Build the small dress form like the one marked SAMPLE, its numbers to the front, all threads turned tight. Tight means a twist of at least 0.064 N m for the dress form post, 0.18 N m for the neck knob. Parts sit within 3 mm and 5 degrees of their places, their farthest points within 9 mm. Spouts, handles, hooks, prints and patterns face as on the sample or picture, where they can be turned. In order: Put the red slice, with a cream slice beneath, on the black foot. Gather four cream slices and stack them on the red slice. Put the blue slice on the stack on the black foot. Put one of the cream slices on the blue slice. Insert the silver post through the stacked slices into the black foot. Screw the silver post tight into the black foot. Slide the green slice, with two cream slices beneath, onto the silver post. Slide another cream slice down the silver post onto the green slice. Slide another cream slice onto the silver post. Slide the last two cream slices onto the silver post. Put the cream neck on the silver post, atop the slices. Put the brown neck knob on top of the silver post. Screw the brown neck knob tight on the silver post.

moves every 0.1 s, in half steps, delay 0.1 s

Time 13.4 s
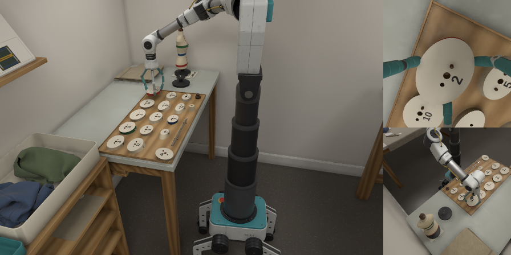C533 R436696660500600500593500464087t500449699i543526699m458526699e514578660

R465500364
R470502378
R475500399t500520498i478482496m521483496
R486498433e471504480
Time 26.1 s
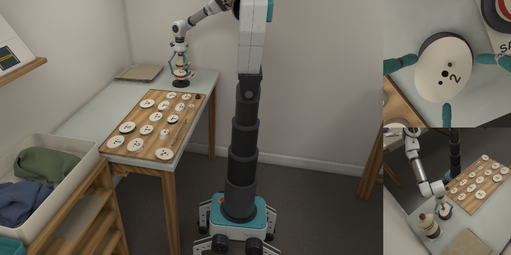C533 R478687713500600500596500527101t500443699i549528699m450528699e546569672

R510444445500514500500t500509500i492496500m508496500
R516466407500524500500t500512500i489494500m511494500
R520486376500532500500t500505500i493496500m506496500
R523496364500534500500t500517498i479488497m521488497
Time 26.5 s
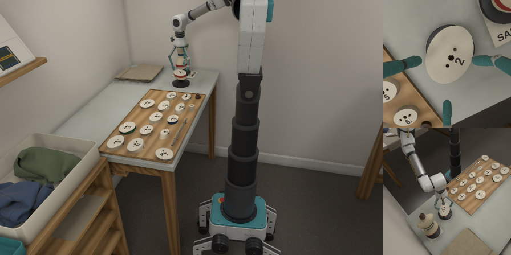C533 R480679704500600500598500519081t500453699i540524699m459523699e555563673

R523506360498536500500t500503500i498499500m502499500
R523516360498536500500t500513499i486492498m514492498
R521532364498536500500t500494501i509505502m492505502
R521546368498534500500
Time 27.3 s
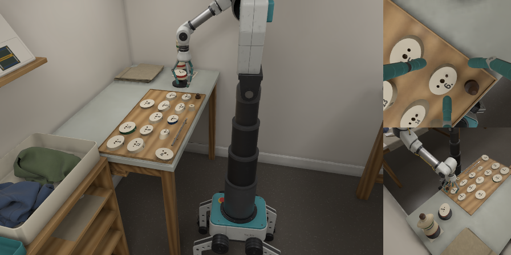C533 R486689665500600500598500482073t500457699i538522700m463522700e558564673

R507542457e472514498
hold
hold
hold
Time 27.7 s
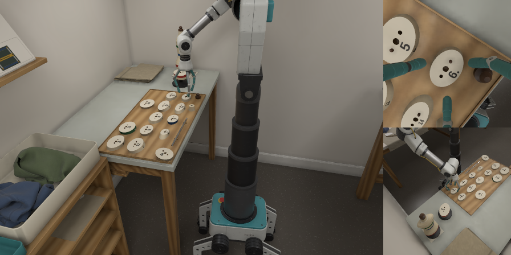C533 R487697656500600500597500475074t500457699i538522700m463522700e553567673

hold
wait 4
R502498500
hold
hold
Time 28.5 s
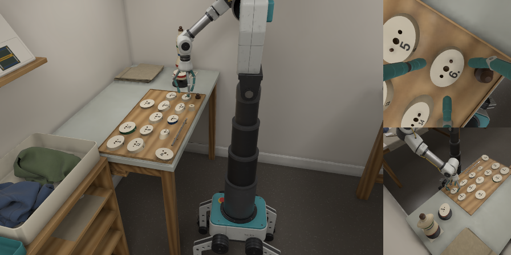C533 R487698656500600500597500475074t500457699i538522700m463522700e553567673

hold
R504516496500502500500
R506534496
R506546496
R504542496
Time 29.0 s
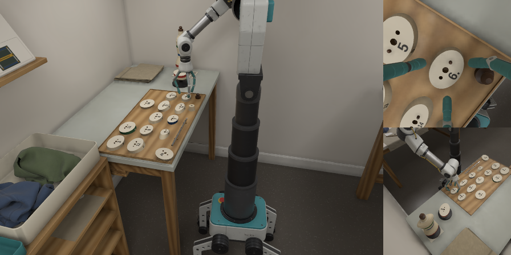C533 R487701656500600500597500474074t500457699i538522700m463522700e551568672

R504528498
hold
R502504496
Rt500503500i498498500m503498500
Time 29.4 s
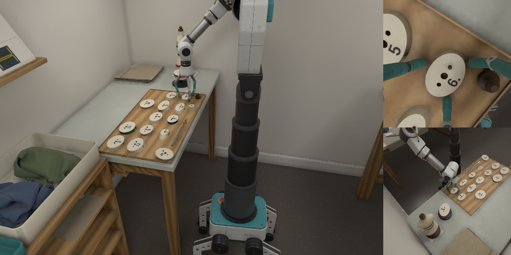C533 R488706656500600500596500474074t500457699i538522700m463522700e549570672

Rt500508500i493496500m507496500
Rt500512500i489494500m511494500
Rt500511500i489494500m510494500
Rt500503499i494496498m506496498
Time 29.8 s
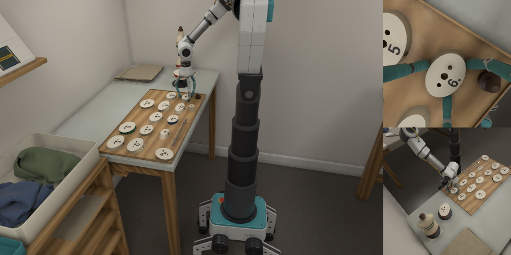C533 R487706656500600500596500474062t500464700i533519700m468519700e549570672

Rt500510498i486491496m514491496
Rt500517495i478486493m523486493
Rt500519495m521487494
Ri481486494
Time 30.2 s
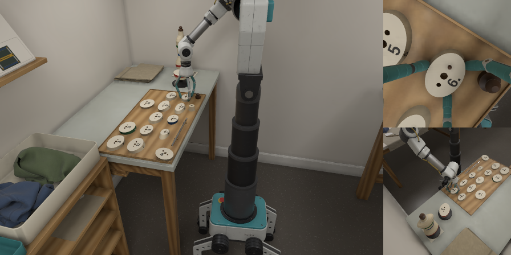C533 R488706656500600500596500474058t500464699i530519699m471519699e549570672

Rt500518496i481485494m519486494
Rt500517497i482484495
Rm518485495
hold
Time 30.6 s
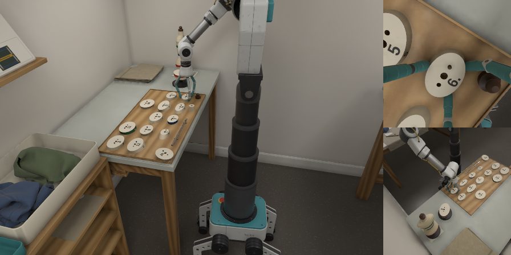C533 R488706656500600500596500474058t500463699i530518699m471518699e549570672

hold
R502482498
R498466498t500518496m517485495
R480444503
R458436509
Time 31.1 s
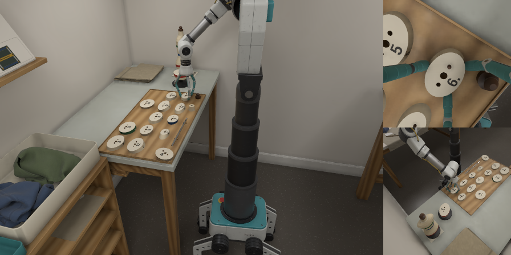C533 R487702656500600500596500474058t500463699i530518699m471518699e551569672

R437450514i483484495m517485495
R431476517
R445492512
Ri483484495m516484495
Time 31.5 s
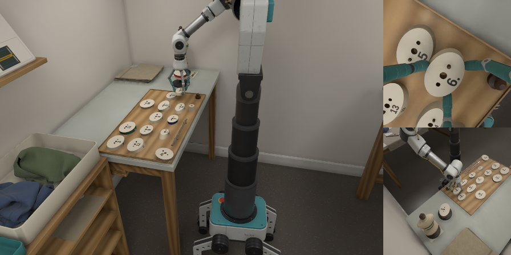C533 R477697659500600500597500474058t500462699i530517699m471517699e546569672

hold
hold
hold
Ri485484495m516485495
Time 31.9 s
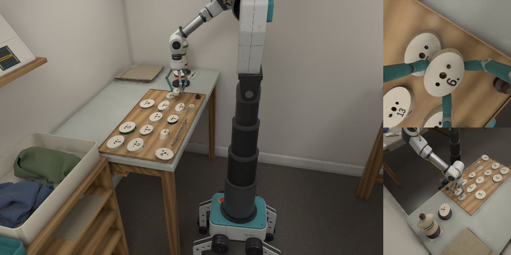C533 R475697659500600500596500474058t500462699i530517699m471517699e545569672

R488496501
R466494506500502500500
R449498511
R443504512e451514489
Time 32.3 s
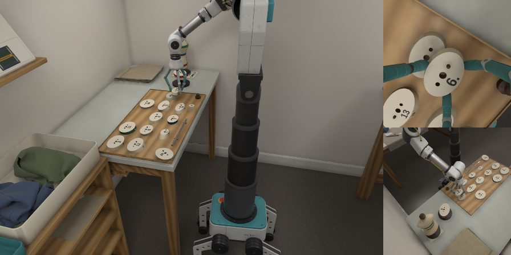C533 R472697660500600500596500473058t500462699i530517699m471516699e544570671

R453510509500502500500m515485495
R472510506
R490508501502502502500
R498508498
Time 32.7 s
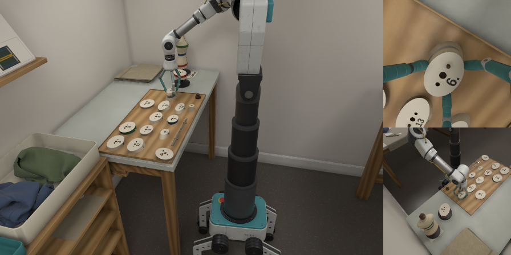C533 R465699662500600500596500472058t500462699i530517699m471516699e537572670

R502506498i485484495m514484495
R502506498
R502508498
R502508498
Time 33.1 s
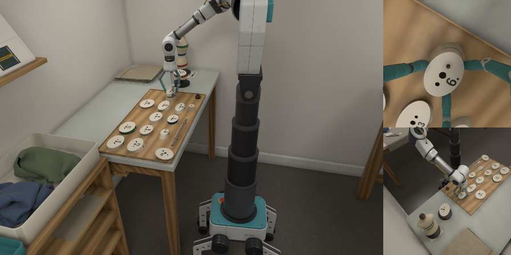C533 R464700662499600500596501472058t500461699i530516699m470516699e536573669

R502508498i486484495m513485495
hold
hold
hold
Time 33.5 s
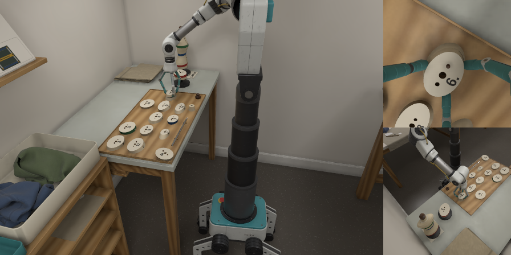C533 R464702662499600500596501472058t500461699i530516699m471516699e535574669

R502504498t500531492i477478492m522479492
R502510496t500533491i475477491m524478491
R502516496t500531492
R502518496t500529493
R502516498
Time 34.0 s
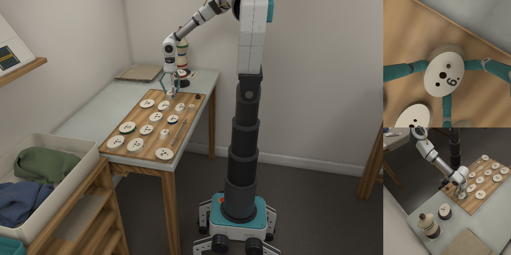C533 R464703662499600500596501472057t500462698i530516699m471516698e535574669

hold
hold
Rm522477492
hold
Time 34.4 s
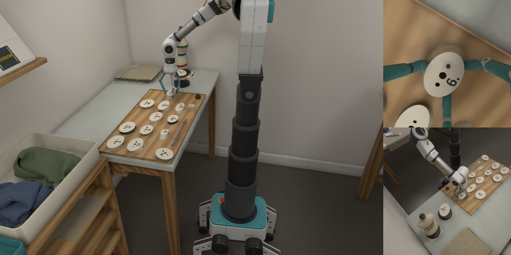C533 R464703662499600501596501472057t500462698i530516699m471516698e535575669

Ri467483489m532482489
R502508498t500527494i471484491m528484491
R504498498t500524495i474485492m525484492
R506486498t500522496i478482493m522483493
R506470498t500521496i480482493m520483493
